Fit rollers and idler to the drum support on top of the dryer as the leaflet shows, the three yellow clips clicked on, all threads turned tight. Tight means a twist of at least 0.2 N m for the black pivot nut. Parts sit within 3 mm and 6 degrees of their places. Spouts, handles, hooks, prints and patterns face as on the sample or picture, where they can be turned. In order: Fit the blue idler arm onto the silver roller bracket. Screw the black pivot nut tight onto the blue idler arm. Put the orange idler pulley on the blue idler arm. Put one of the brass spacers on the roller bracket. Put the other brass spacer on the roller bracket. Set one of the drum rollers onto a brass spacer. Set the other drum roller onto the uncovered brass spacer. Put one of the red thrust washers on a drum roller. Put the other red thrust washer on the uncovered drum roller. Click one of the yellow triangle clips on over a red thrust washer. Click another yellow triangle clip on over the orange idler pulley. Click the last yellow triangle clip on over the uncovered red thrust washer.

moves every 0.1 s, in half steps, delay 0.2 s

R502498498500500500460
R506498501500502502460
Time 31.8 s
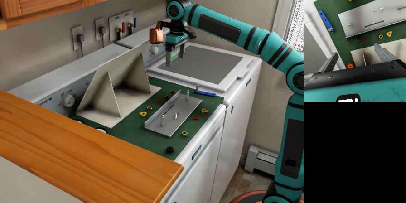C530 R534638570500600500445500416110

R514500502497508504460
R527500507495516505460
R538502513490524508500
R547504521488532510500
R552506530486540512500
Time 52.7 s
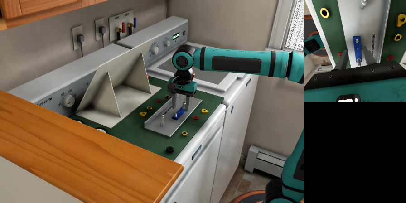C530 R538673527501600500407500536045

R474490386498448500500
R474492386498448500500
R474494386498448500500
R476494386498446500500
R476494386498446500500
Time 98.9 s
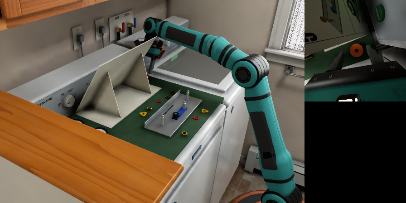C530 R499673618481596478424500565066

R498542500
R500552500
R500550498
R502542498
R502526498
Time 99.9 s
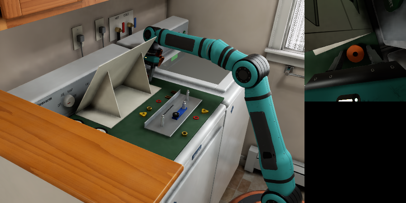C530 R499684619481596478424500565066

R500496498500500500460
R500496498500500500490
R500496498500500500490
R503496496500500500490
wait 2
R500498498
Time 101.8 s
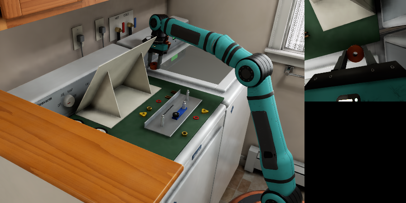C530 R514669628492599489416499554046

R605466450518450493500
R591474423513448494500
R578482402509446497500
R565488386504446499500
R555492372502446498500
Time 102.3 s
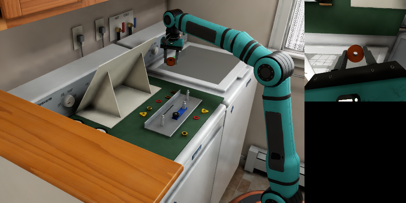C530 R535662622500600501403500524046

R547496362500446500500
R538498354498446500500
R529500347492448499500
R520502343488448498500
R512504340485448495500
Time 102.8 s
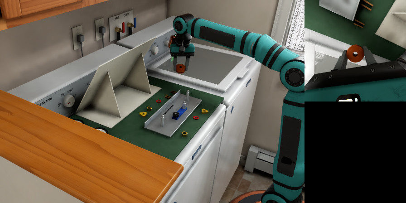C530 R544661597500600502401500487046

R506508341481450495500
R500510342477452492500
R497512345474454487500
R494516351472456485500
R494520361473460483500
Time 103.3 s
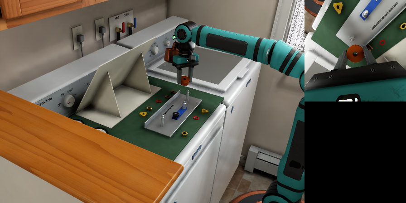C530 R546663566505600492411501455046

R494526385477468484500
R495530416480478486500
R497522449
R498514475493494495500
hold
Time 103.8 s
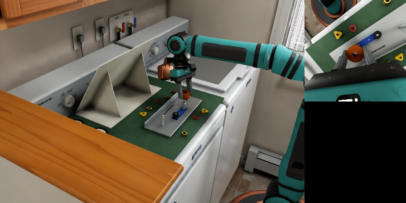C530 R545668543518596480424501435046

hold
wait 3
R502500498
R502502500
R502506500
R502510500
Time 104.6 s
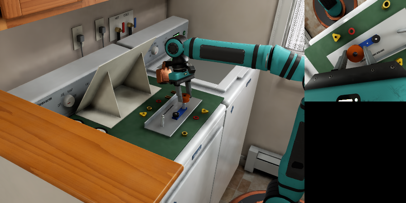C530 R545670541520596478425500434046

R502514500
R502516498
R502518498
R502516498
hold
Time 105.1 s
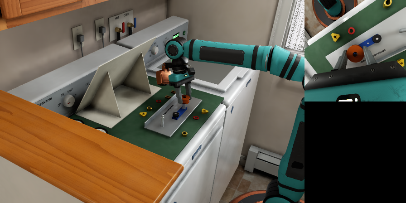C530 R545672541520596478425500434046

hold
R500502498500500502500
hold
hold
hold
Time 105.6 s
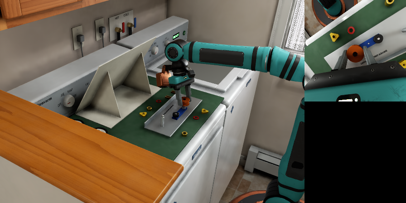C530 R545674541520596478425501434046

R502508498
R502518498
R502524498
R502524498
R502518498
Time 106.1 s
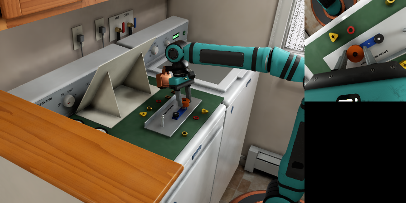C530 R545676541519596478425500434046

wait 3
R500498498
hold
hold
R500498498500500500514
hold
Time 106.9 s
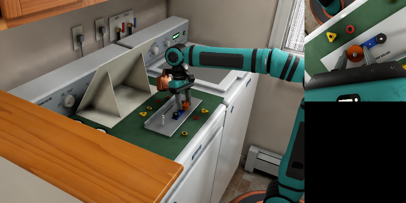C530 R545679541519596478425500434046

hold
hold
R502488500
R500472500502500502500
R494458501507498507500
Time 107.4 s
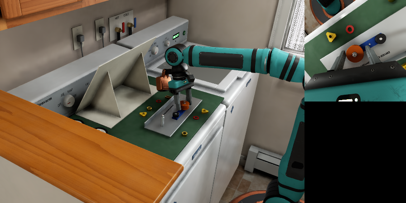C530 R545679541519596478425500434060

R481450503516494515500
R469454505524492523500
R456466506530490528500
R450476507533488532473
R446486507533486532500
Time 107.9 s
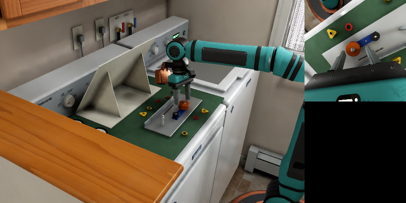C530 R541672542512598487427500431060

R442490506532484534500
R436492507530484534500
R430494506530482536500
R426494503528480536500
R424496503528480537500
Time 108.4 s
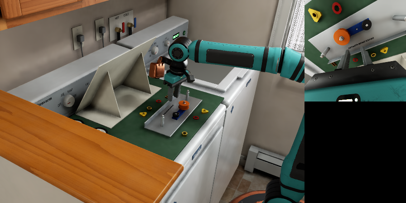C530 R530669543491599508434500425033

R422496502526478537500
R418498502526478537500
R417502499524476539500
R425510499520480534500
R441522500515484527500
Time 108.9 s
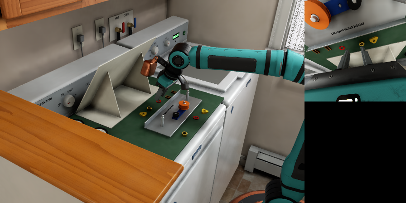C530 R514669544466591523446500416033

R462526499509490518500
R480520498504494511500
hold
hold
R502500500
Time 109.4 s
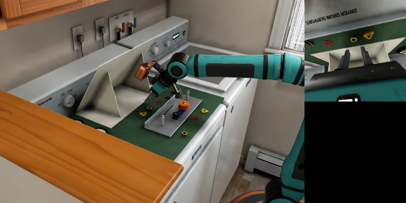C530 R505673544451583526453500412033

hold
R502498500
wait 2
R502508498
R500520498
R500536498
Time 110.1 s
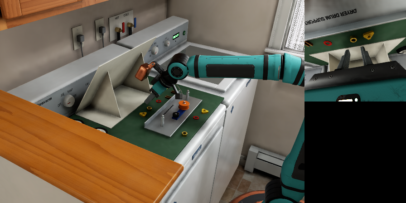C530 R505673544450583526453500411033

R500546500
R502546500
R502538500
R502524498
hold
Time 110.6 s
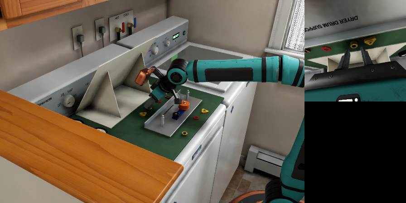C530 R504680544450583526453500411033

hold
hold
R502498500500500500467
hold
hold
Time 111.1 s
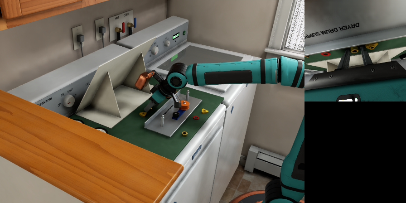C530 R504683543450583526453500411033

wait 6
R504496501
hold
hold
R502498500
hold
hold
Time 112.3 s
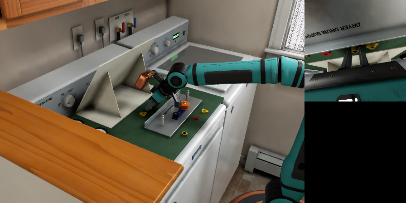C530 R504683544450583526453500411021

R502482500
R508464501
R525444509502502500500
R547434519500504500500
R576436532500506500500
R598442544500508500500
R613452551500510500500
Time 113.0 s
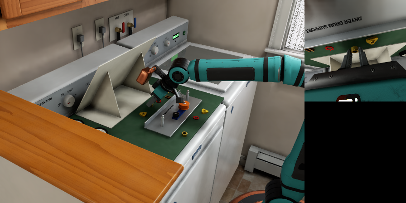C530 R507677545450583527453500412021

R621460552500512500500
R623464552500512500500
R624466555502512498500
R621468552500510498500
R611474548500510498500
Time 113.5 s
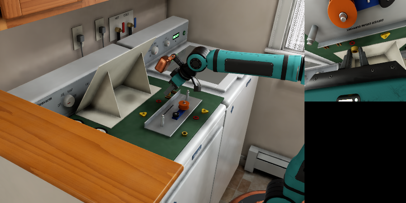C530 R528668554452582529447499415021

R589492538
R562508525502506498500
R534514514
hold
hold
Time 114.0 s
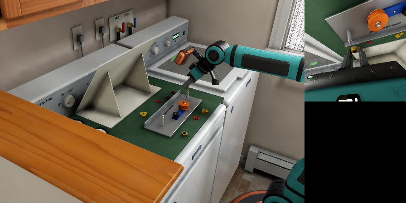C530 R547664563454583532443500418021

hold
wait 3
R502500498
R503502496
R503508496
R502512498
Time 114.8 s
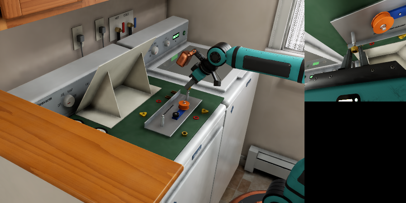C530 R549666564455583533442501419021

R502514498
R502516498
R502516498
R500516498
hold
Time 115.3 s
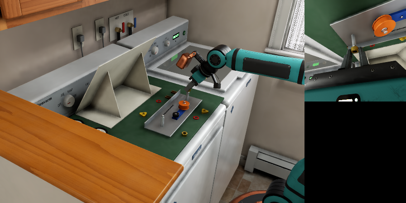C530 R549669564455583533442501419021

hold
R502504498498500500500
hold
hold
hold
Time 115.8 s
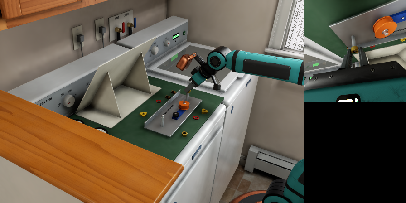C530 R549670564454582533442500419021

R502502500
hold
R500500500
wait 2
R500500498
R503500496
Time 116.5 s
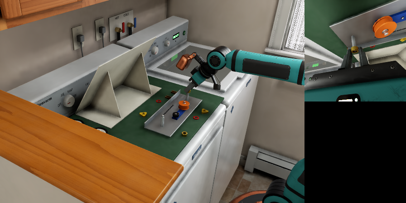C530 R549670564454583533442500419021

hold
R507498497
hold
R506498499
R504498501
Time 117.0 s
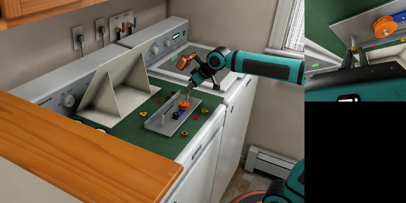C530 R549670564454583533442500419021

R502498500
hold
hold
hold
hold
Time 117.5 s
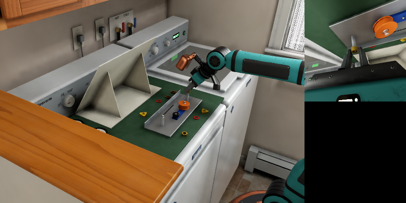C530 R549670564454583532442500419021

hold
hold
hold
R504500501
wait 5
R502512500
R502524498
R502540498
R502546498
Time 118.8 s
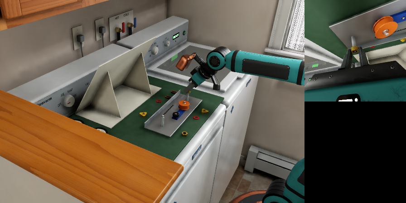C530 R549671564454583532442500419021

R502546498
R502540498
R502524498
hold
hold
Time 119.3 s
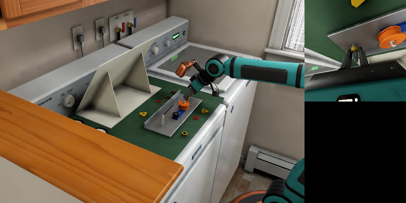C530 R549679564454583533442500419021

hold
hold
R502498500500500500513
hold
hold
R502498498
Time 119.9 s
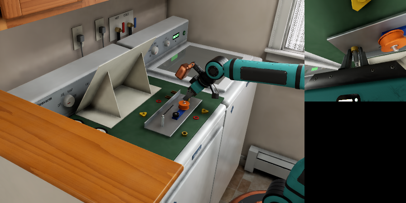C530 R549681564454583533442500419027

R503488496
R505472495
R514454480500496500506
R529442454500490500500
R535444419500482500500
R534454388498474498500
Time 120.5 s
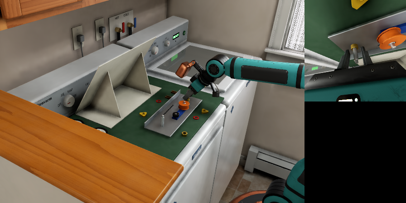C530 R550678563454583532442500418039

R518468367498470498500
R499480356498466498500
R480488352498466500500
R466492350498464500500
R455496352498464500500
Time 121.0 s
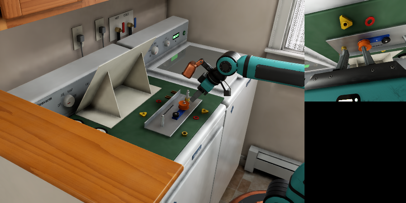C530 R554670543451583525456501410040

R451498353498464500500
R449500355498466500500
R446504358498466500500
R453514378498470500500
R464526408498478500500
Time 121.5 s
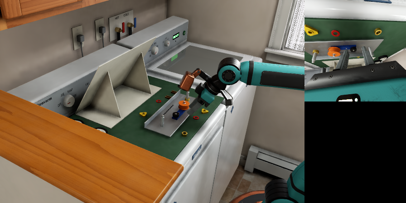C530 R546669515447584513477501403040

R478528443498486500500
R489520470
hold
R499502494
hold
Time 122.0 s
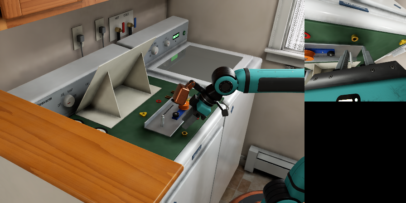C530 R539673498446584505491500400040

hold
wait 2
R502508498
R502520498
R503538496
R503548496
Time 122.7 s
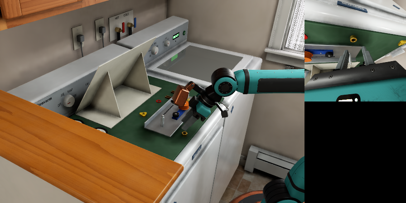C530 R539674497446584504492500400040

R502548498
R502538498
hold
R502510498
hold
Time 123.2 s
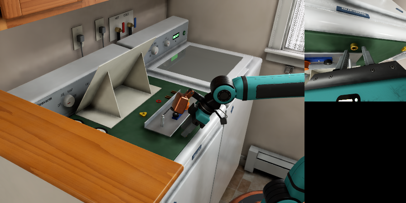C530 R539682497446584504492500400040

hold
R502500500500500500460
hold
hold
hold
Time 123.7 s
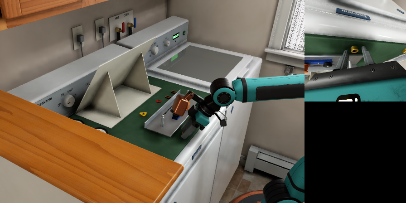C530 R539683497446584504492500400033

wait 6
R500484500
R498466502
R482442509
R464424520500502500500
R437422533500506500500
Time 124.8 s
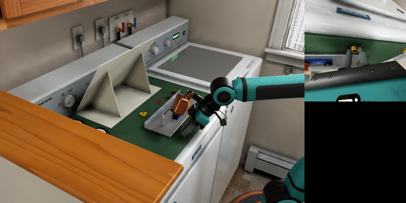C530 R539682497446584504492500400021

R417426546500508500500
R408436550502510500500
R408446549502510500500
R430472538
R453496526
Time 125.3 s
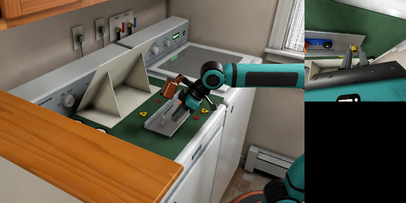C530 R527668504447584506489500401021

R477506514500502502500
R491506506
hold
hold
hold
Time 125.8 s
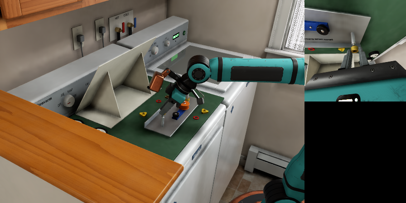C530 R517666509447584508485500401021

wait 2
R502500500
R502502498
R502506498
R502510498
R502514500
R502516500
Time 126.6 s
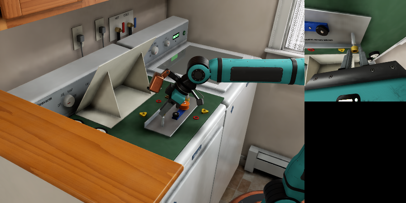C530 R517667509447584508485500401021

R502516500
R502516498
hold
hold
hold
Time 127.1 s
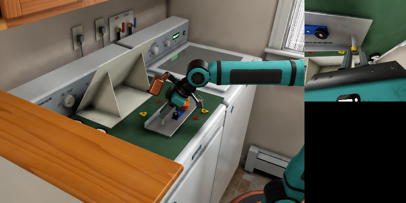C530 R517670509447584508485500401021

hold
R502498500
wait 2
R502510500
R502524498
R502538498
R502546498
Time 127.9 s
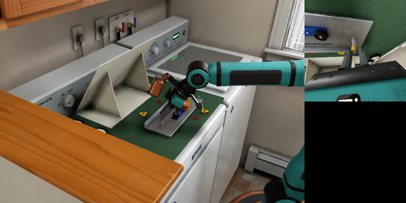C530 R517672509447584508485500401021

R502546500
R502538500
R502526500
hold
hold
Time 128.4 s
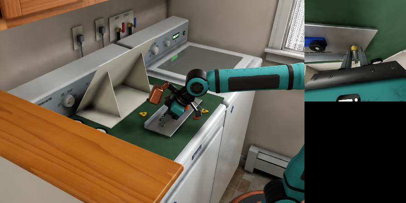C530 R517680509446584508485500401021

hold
hold
R502500498500500500513
hold
hold
hold
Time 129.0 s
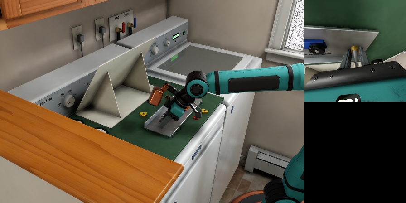C530 R517681509446584508485500401033

R500488500
R498472500
R484456497
R461446493
R428448485502500502540
R399460476502500502540
